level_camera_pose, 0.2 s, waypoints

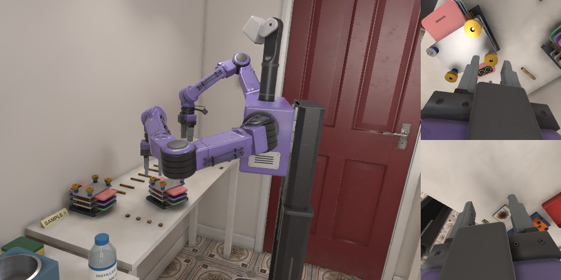R -92 398 1456, 0 100 0, -50 0 87, 60. L -190 442 1088, 0 100 0, -99 0 -15, 40. Base. Camera 566, 2 27 96, 100 -6 0
R477600614500600500450500587060 L452610522500600500401500485040 B500500500

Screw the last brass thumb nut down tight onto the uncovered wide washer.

L453607524500600500404500470040
